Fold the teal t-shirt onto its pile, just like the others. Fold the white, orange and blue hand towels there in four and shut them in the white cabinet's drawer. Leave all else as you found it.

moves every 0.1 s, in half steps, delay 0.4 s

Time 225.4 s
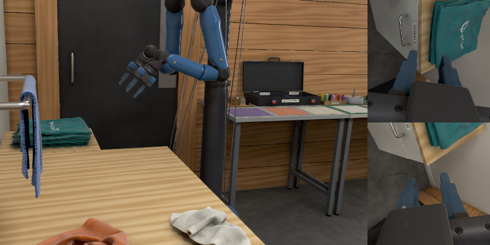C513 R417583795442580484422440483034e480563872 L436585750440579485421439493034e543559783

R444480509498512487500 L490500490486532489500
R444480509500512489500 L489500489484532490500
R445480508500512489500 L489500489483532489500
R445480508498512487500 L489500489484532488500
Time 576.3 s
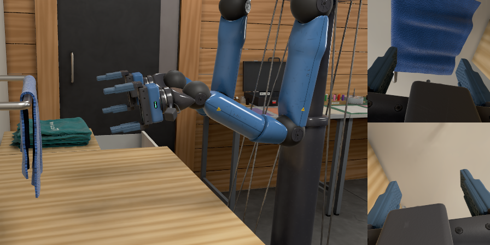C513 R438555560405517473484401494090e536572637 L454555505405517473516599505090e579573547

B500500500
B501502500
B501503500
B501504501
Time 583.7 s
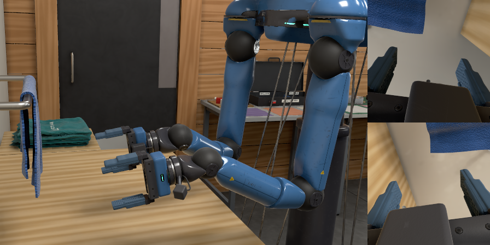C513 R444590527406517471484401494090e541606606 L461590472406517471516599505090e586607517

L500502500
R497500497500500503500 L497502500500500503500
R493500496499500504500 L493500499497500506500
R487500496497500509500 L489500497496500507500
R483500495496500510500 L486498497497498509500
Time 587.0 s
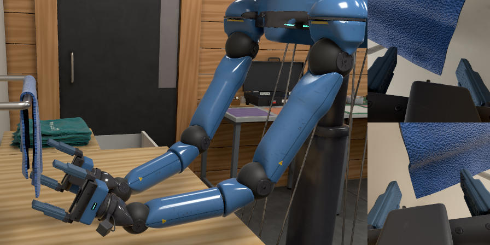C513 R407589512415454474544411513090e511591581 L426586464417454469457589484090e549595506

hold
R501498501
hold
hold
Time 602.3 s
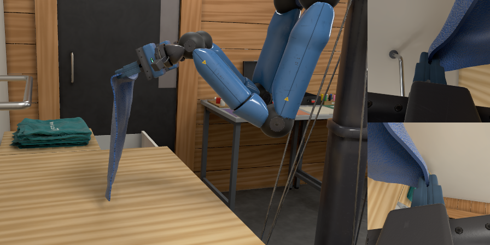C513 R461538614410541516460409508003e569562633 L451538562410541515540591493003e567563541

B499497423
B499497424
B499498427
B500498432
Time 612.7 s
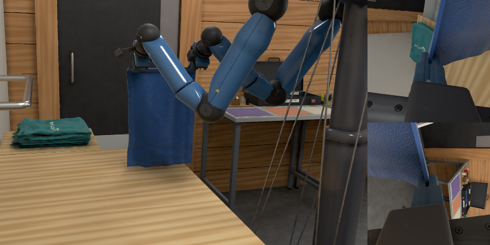C513 R507544670473558577481419555003e585559637 L453544651473558577520581445003e523564583

hold
hold
hold
hold
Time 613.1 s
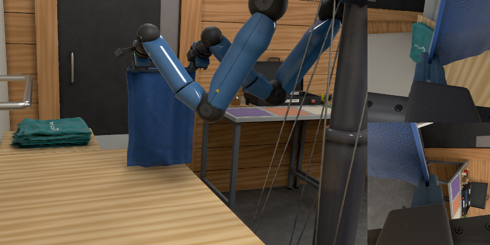C513 R507544670473558577481419555003e585559637 L453544651473558577520581445003e523564583

hold
hold
hold
hold
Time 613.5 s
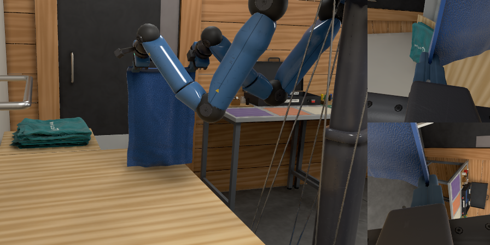C513 R507544670473558577481419555003e585559637 L453544651473558577520581445003e523564583

hold
hold
hold
R501502504 L500502503
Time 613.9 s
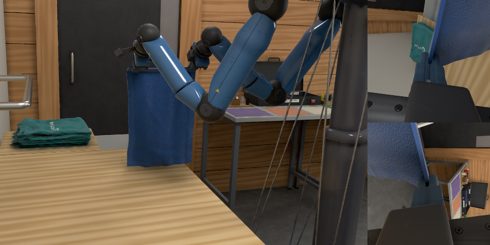C513 R507544670473558577481419555003e585559637 L453544651473558577520581445003e523564583

R502504510497500500500 L500504508
R500506514 L500506514
R502508516 L500506517497500500500
R502510518499500499500 L499508518
R502510521 L499510518497500500500
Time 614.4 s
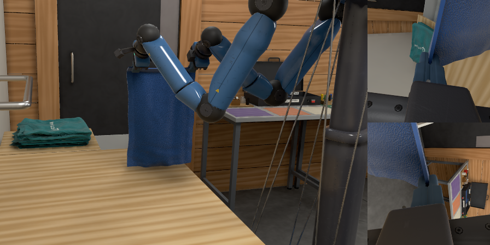C513 R507545671473559576481419555003e585559638 L453545652473558577520581445003e523564584

R499512524496502499500 L498512523497500500500
R498512525 L498512525497500500500
R496514527497500500500 L495514526
R493516527 L492516528
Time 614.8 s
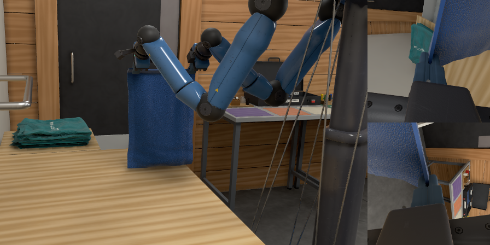C513 R507547675473559576480420556003e586560640 L453547656473560576520580444003e523564585

R493516530499500499500 L491516530499500499500
R492518528 L491516527
R492518528 L491516527497498500500
R491518527497500500500 L491518527
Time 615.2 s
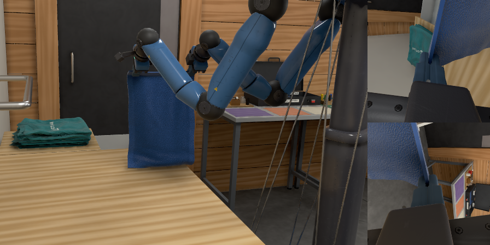C513 R506550680473561574480421558003e586560642 L452550661474561575520580443003e523564587

R491520527 L491520527497500500500
R492520526499500499500 L490520524
R493522524499500499500 L492522523
R493524524 L492524523
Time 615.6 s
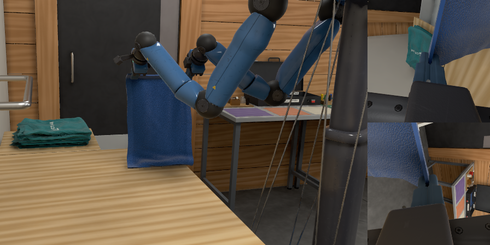C513 R503554688474562574479422559003e587560645 L450554669474562574521579442003e522562591

R493524524497500500500 L492524523497500500500
R493524524 L492522523
R493522524 L492522523
R493524524499500499500 L492524523499500499500
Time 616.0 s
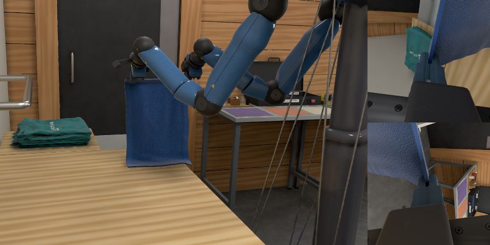C513 R501559693474563573479422559003e587560648 L448559674474562574521578441003e522561593

R493524521 L490524524
R492524523499500499500 L492524523497498500500
R493524524 L492522523
R493524524497500500500 L492522523497500500500
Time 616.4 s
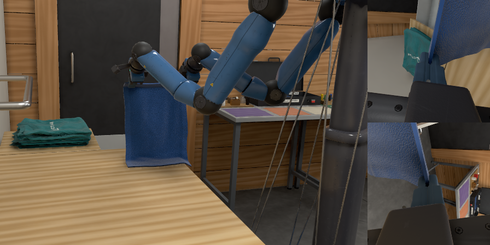C513 R500564698474564572479423560003e587560650 L446564679474564573521577440003e521561595

R493524521 L492524523
R492524523497500500500 L492524523
R492524523 L493524521499500499500
R493524524499500499500 L493524521
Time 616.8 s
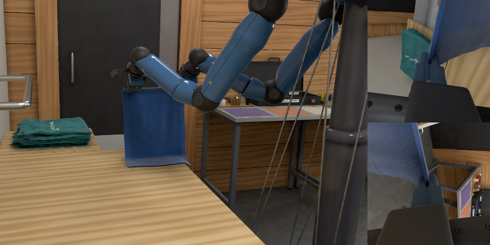C513 R498571704475565571478424562003e587560652 L444570685475565572521576439003e519558598

R493524524499500499500 L492524523497500500500
R493524521 L492524523
R493524521497502500500 L492524523497498500500
R493524524 L492524523
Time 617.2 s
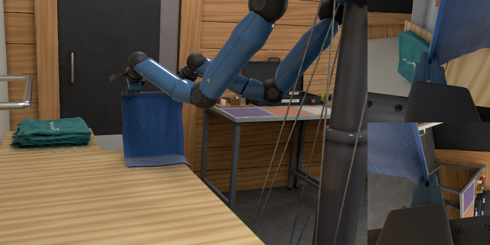C513 R496575709475566571478425562003e586560654 L442575690475566571522575438003e518557600

R493524524499500499500 L492524523
R492524523 L493524521497500500500
R492524523497500500500 L492524520
R493522521 L490522521499500499500
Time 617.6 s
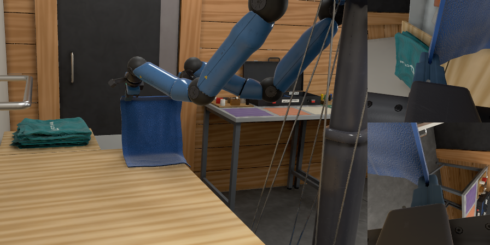C513 R494581714476567570478426564003e585559656 L440581695475567570522574437003e516555603

R495522520499500499500 L493524521499500499500
R495522520499500499500 L493520521497500500500
R495518520497500500500 L493518518
R496516516 L495516514
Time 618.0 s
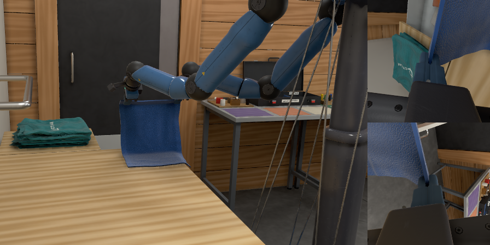C513 R492587720476568569478427565003e583557659 L438588701476568569523573436003e513550608

R497514514499500499500 L496514513
R497512511 L496512510
R497510509 L497508509497500500500
R499508507 L497506506
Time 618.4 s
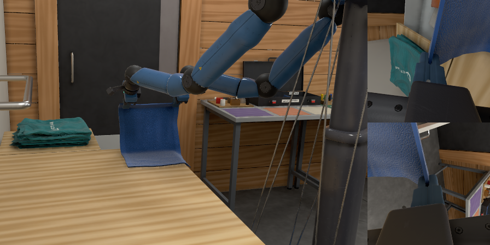C513 R491592724476569568477428566003e581555662 L437592705476569568523572435003e511546612

L497504503
R500500500
hold
hold
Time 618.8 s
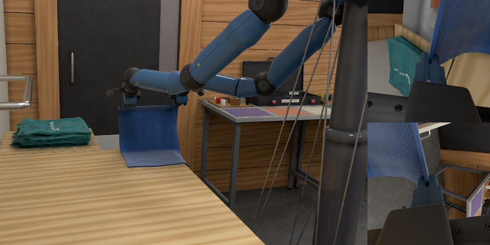C513 R490595726476570568477428566003e580554663 L436594707476570568523572434003e509543614

hold
hold
hold
hold
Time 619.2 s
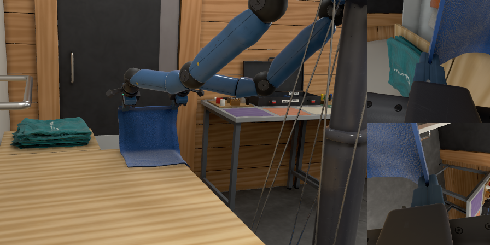C513 R490595726476570568477428566003e580554663 L436595707476570568523572434003e509542614

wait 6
R504504493 L503504494
R507508484 L505508486
R510512479 L508512477
R509514473 L509514470
R512518467 L511518466
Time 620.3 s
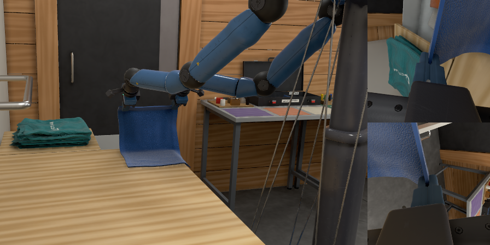C513 R490595726476570568477428566003e580554663 L436595707476570568523572434003e509543614

R515520462 L514522463
R516524460 L516526460501498499500
R516526460 L515526459
R515526459 L515526459
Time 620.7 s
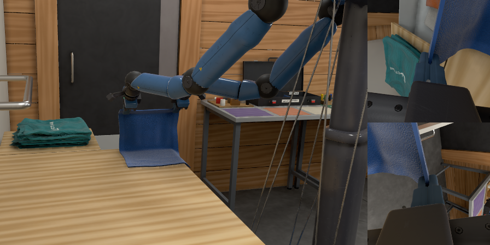C513 R492599720476570568477428566003e583557660 L438598701476570568523572434003e512549609

R515526462500500500500 L514526460
R515526462 L514526460501500501500
R514526460 L514526460
R514528460501500501500 L514528460
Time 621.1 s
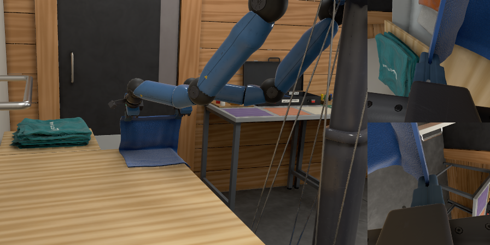C513 R495604711476570568477428566003e588560655 L442604692476569568524572435003e518556602

R514528463 L514528463501500501500
R515530464503500500500 L512530464
R514534466 L512534467503500500500
R511536469 L511536469
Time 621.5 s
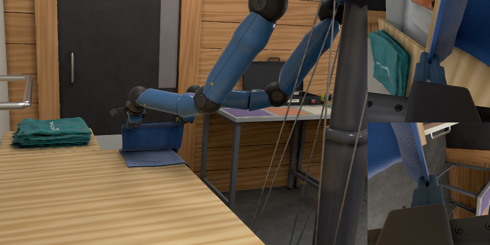C513 R498610702476569568477427565003e592563652 L445610683476569569523573435003e523561595

R511538469501500501500 L511538469501500501500
R512538470 L509538470501500501500
R511538472 L509538470501500501500
R509538473503500500500 L509540473501500501500
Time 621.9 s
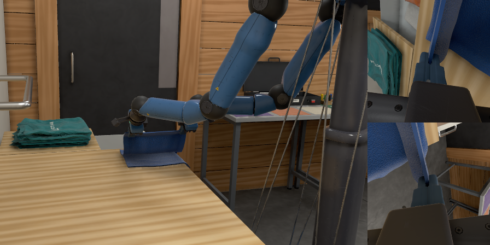C513 R501618695475568569477426564003e594564649 L447618676475567570523574437003e527564590

R510540476 L508540474503500500500
R508542477 L507540476
R507542479500500500500 L507542479501500501500
R507536482501500501500 L505536483
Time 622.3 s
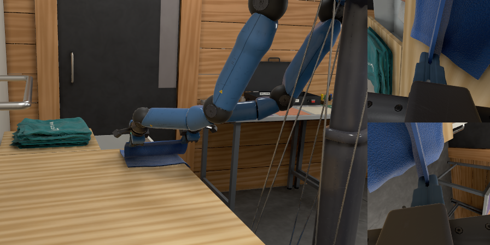C513 R503626688475566571478425562003e595564646 L450627669475566571522575438003e530566587

R507530484 L505530486
R505524489 L505524489
R504518493 L503518491
R501510496 L501510496
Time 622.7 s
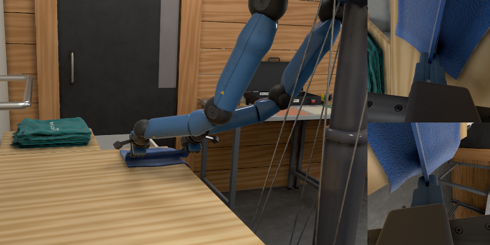C513 R505635683474565572478424561003e592563645 L451636664475565572521576439003e530567585

hold
hold
hold
R501498501501500499513 L500498500503500500513
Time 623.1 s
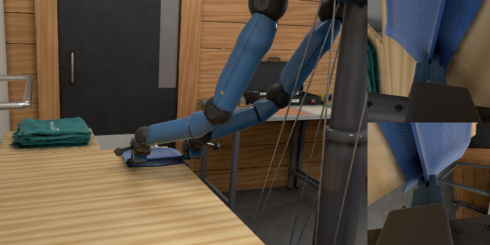C513 R506640682474565572478424561003e591562644 L452640663475565572522576439003e529567585

R501496501503500500517 L500496500503500500517
R501494499 L500494497
R500494497 L501494496
L501494499
R500498500
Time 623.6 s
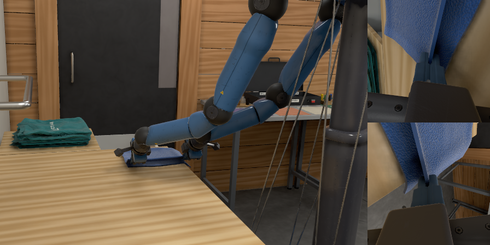C513 R506639682474565572478424561003e590562644 L452640663475564573522577440004e529567585

hold
hold
R504492490 L503492491
R508482480 L508484480
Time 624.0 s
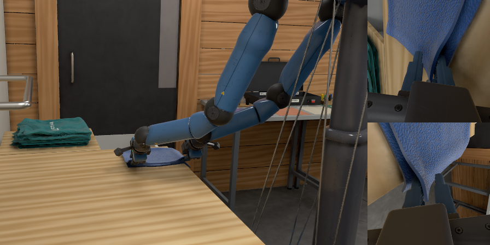C513 R506639681474564572478423560020e591562643 L452638662475564573522577440020e530567584

R514474471 L517476471497500500500
R518468464500502500500 L521468467
R523462464504502501500 L529460467504500501500
R528458468509500503500 L539458471509500503500
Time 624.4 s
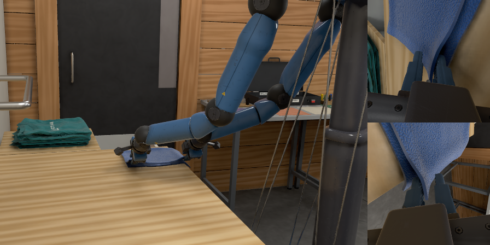C513 R506637680474564572478423561020e592563643 L452637661475564573522577440020e531567584

R534460477511498503500 L548460479510498504500
R537464488511498503505 L555466486511496505505
R538474498510492504500 L561474492511492505500
R540482505509486506511 L565482496509486506511
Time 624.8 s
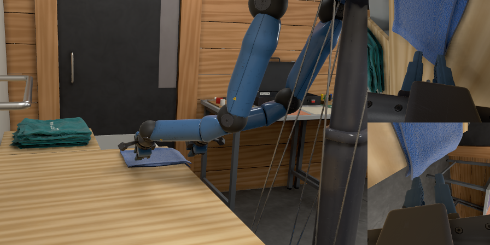C513 R511629672474562574479421558020e602567641 L459629653474562574521578441020e544572576

R541488512509484506500 L566486500507484504500
R541490515509484506517 L568490502509484506511
R540492516507484504500 L568492502509484506500
R538492515507484504507 L566492500507484504507
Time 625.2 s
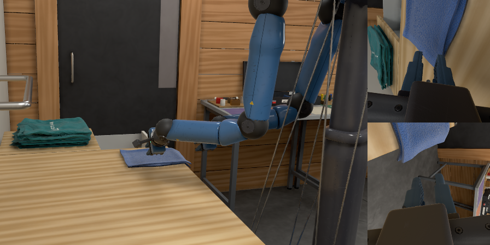C513 R519623670469556577479417552020e611570641 L470623651468556576521583448020e556573570

R536492512507486504500 L559492499507486504500
R533492512507486504500 L554494499507486504500
R528494511507488504506 L550496501506488503506
R524496510504492504500 L541494501506492503500
